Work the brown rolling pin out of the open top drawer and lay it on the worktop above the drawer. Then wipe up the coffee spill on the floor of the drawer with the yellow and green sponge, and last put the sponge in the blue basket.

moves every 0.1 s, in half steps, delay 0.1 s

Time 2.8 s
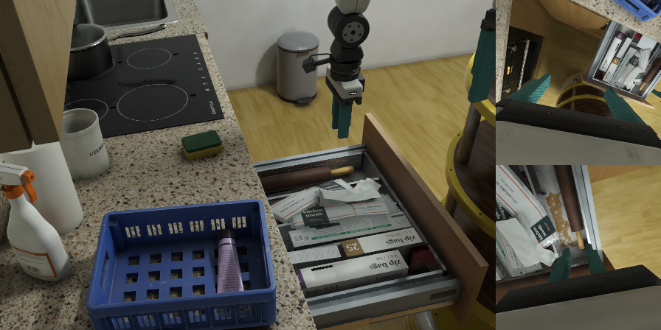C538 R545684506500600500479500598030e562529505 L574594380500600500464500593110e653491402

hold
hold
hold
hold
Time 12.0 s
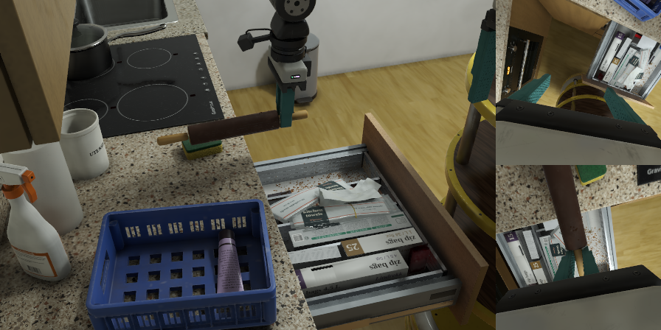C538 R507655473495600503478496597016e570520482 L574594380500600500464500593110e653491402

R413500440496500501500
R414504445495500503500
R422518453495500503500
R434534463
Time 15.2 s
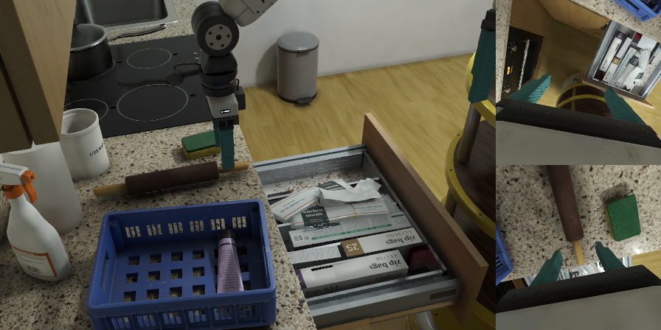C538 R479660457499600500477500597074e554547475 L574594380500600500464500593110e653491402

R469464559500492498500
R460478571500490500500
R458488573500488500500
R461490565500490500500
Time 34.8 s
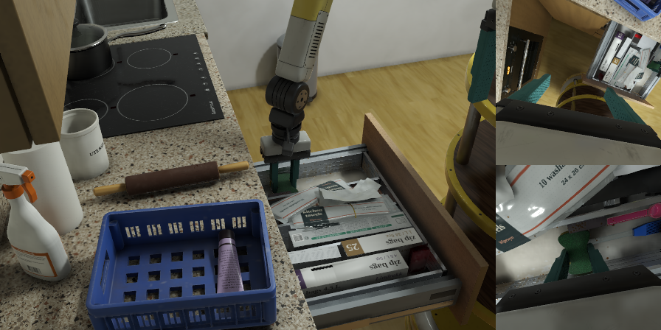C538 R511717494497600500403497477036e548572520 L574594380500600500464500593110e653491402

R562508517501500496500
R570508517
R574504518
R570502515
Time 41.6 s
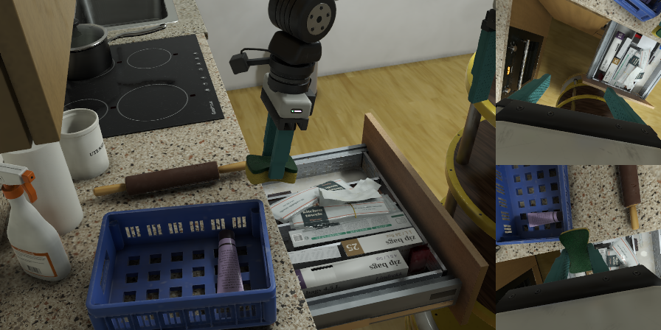C538 R502643422482598489477507597036e573522467 L574594380500600500464500593110e653491402

R433494414494500507500
R432494416496500509500
R436496419496500509500
R442496428496500507500
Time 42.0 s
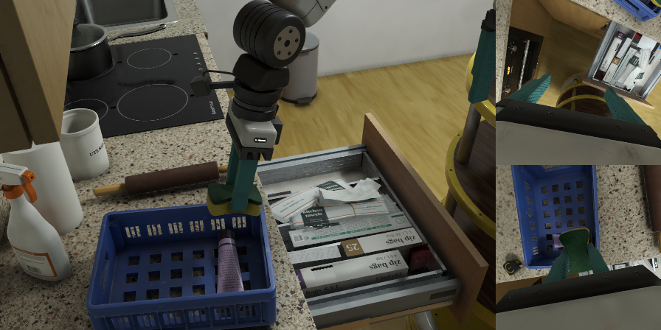C538 R485642400477596486477508597036e567535456 L574594380500600500464500593110e653491402

R456496446497500505500
R471496465
R487496485497500503500
hold
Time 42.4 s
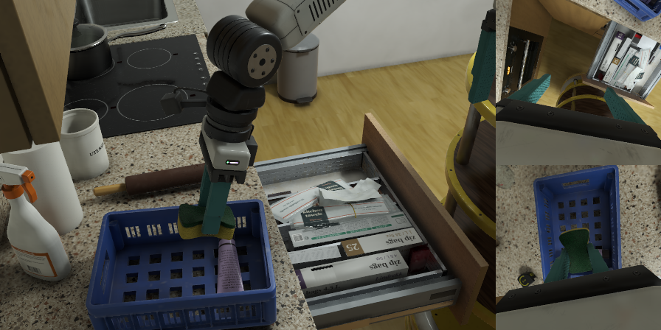C538 R476642389474595485476509597036e563550449 L574594380500600500464500593110e653491402

R502496502
hold
hold
hold
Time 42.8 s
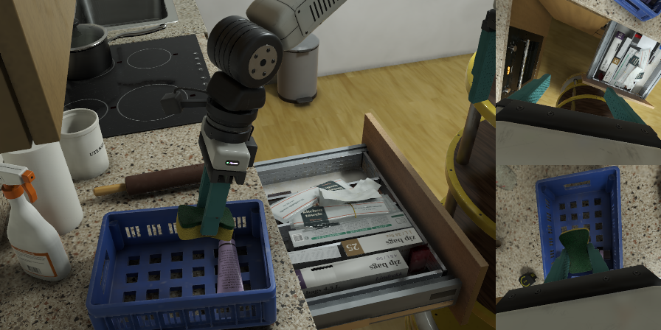C538 R476642389474595484476510597036e563550449 L574594380500600500464500593110e653491402

hold
R499498504
hold
hold
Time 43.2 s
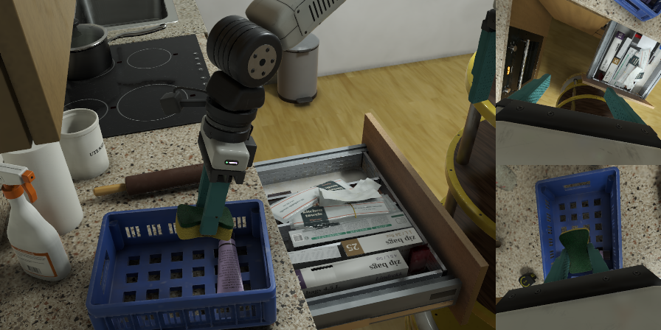C538 R476642389474595484476510597036e563550449 L574594380500600500464500593110e653491402

R504498501
hold
R498504500
R492516500498500502500
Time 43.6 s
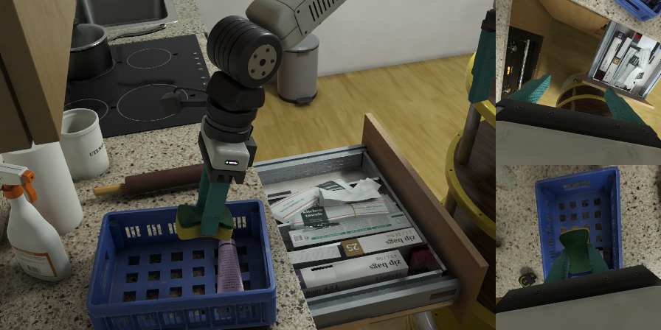C538 R476642389474595484476510597036e563550449 L574594380500600500464500593110e653491402

R484532499497500503500
R477544495497500505500
R475554491497500505500
R477560491497500505500
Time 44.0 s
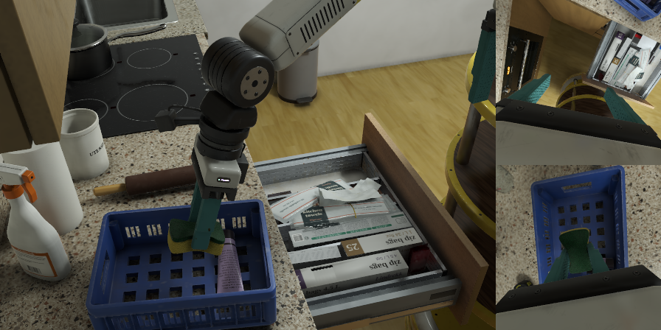C538 R472650388471594482476511596036e561556448 L574594380500600500464500593110e653491402

R481560492
R487552495
R491540494
R493530494
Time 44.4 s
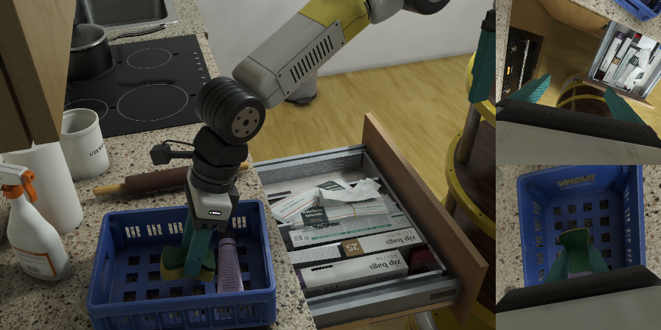C538 R467663386470593481476511596036e558570446 L574594380500600500464500593110e653491402

R497518497
R500506500
hold
R503498503
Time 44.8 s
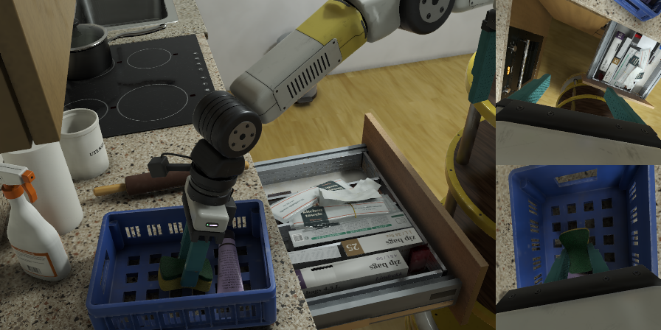C538 R466666385470593481476511596036e558577445 L574594380500600500464500593110e653491402

hold
hold
hold
hold
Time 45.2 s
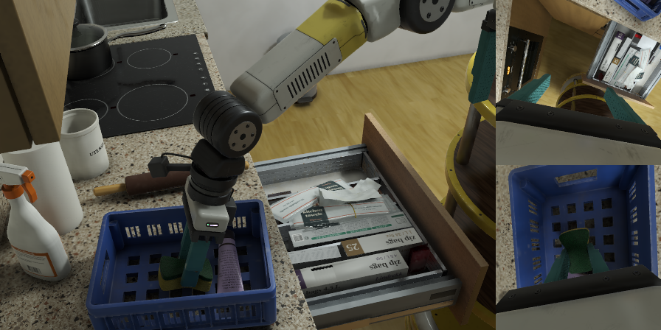C538 R466667385469593481476511596036e558577445 L574594380500600500464500593110e653491402

hold
hold
R505498503500500500532
hold
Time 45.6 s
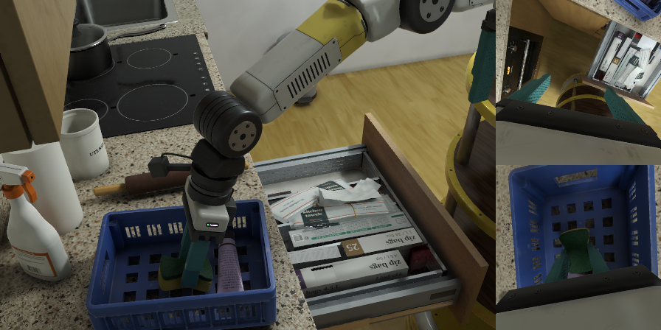C538 R466667385470593481476511596036e558577445 L574594380500600500464500593110e653491402

hold
R502498500
hold
R503498503
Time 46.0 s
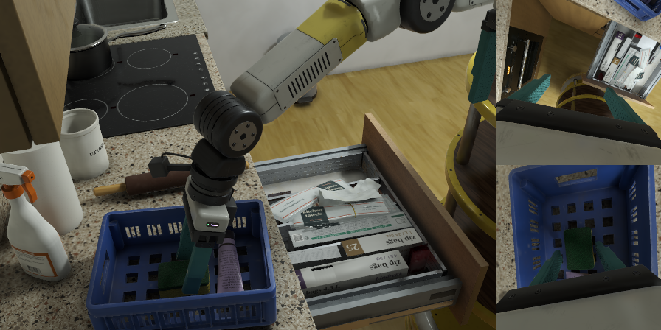C538 R466666385470593481476511596068e558577445 L574594380500600500464500593110e653491402

hold
hold
hold
R507484504
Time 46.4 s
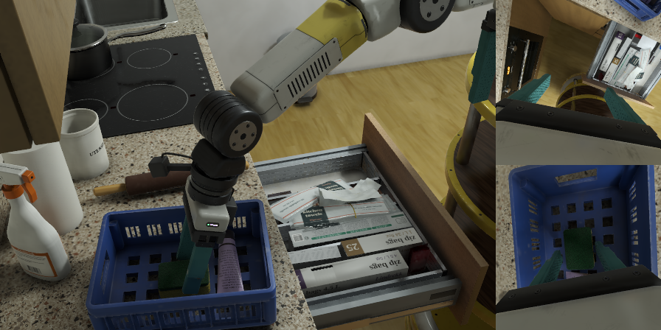C538 R466666385470593481476511596068e558577445 L574594380500600500464500593110e653491402

R513466507
R518446512
R521432515
R527420518
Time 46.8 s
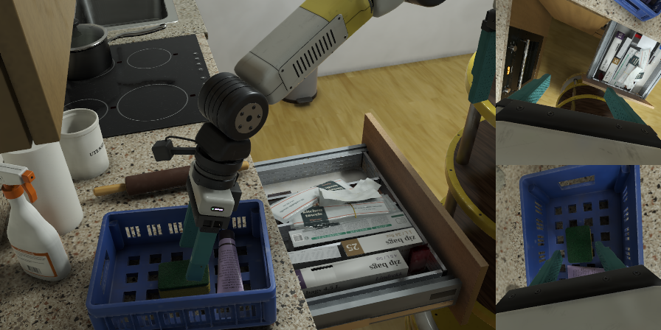C538 R469658387469593481476511596068e559567446 L574594380500600500464500593110e653491402

R536416522
R547420528
R556430535
R558446537
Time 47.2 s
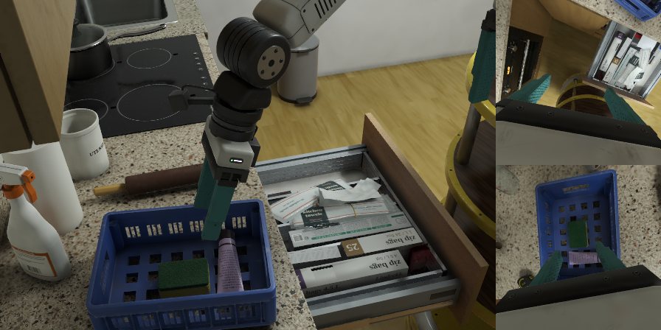C538 R477641392469593481476512596068e564545451 L574594380500600500464500593110e653491402

R552460536
R541474527
R529482518
R516492510
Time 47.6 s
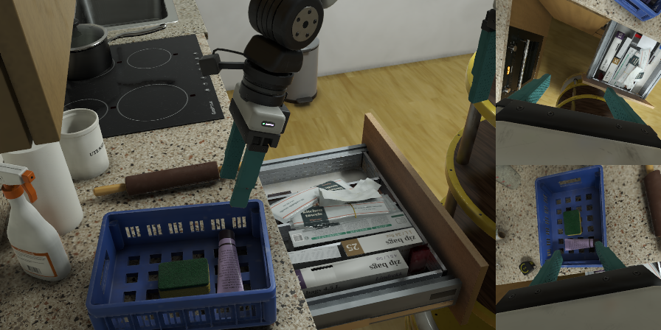C538 R487633398469593481476511596068e572529456 L574594380500600500464500593110e653491402

hold
hold
hold
hold
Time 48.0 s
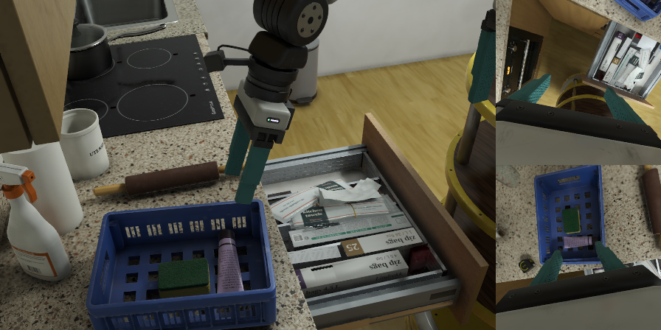C538 R489633399469593481476511596068e573527457 L574594380500600500464500593110e653491402

hold
hold
R500498500
hold
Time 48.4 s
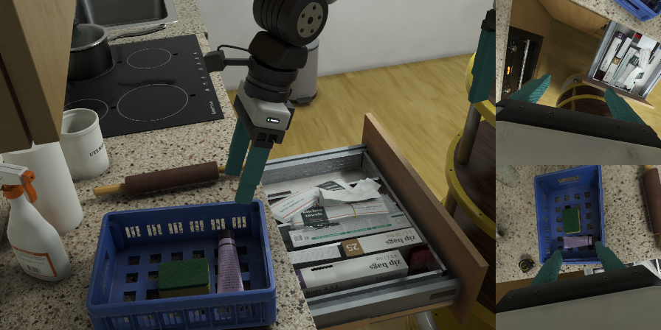C538 R488633399470593481476511596068e573527457 L574594380500600500464500593110e653491402

hold
hold
hold
hold
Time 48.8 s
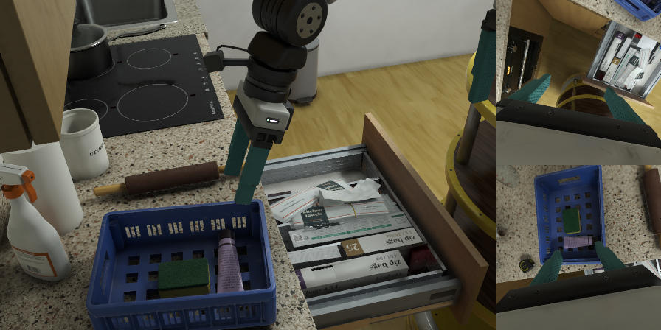C538 R488633399470593481476511596068e573527457 L574594380500600500464500593110e653491402

hold
hold
hold
hold
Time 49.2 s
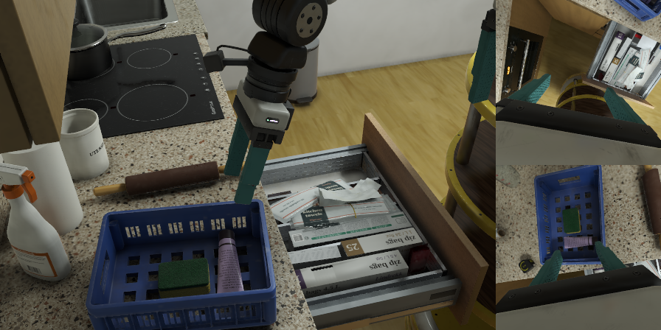C538 R488633399470593481476511596068e573527457 L574594380500600500464500593110e653491402

hold
hold
hold
hold
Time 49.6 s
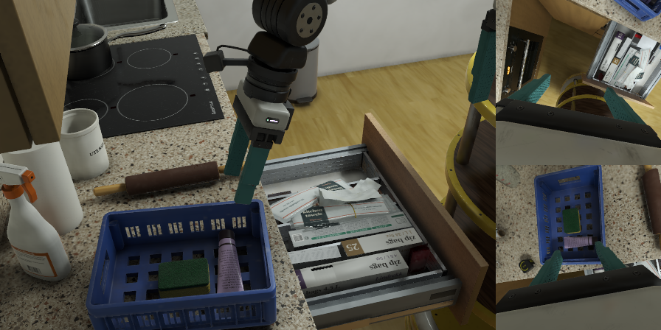C538 R488633399470593481476511596068e573527457 L574594380500600500464500593110e653491402

hold
hold
hold
hold
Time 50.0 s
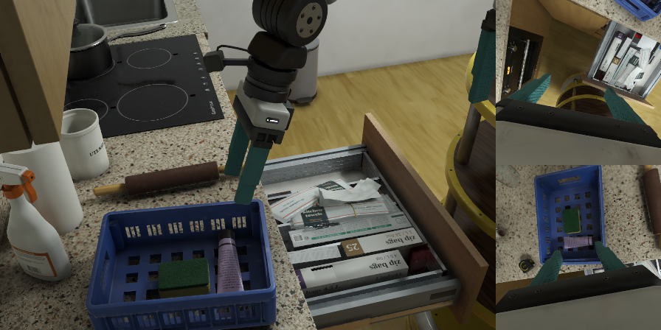C538 R488633399470593481476511596068e573527457 L574594380500600500464500593110e653491402

done
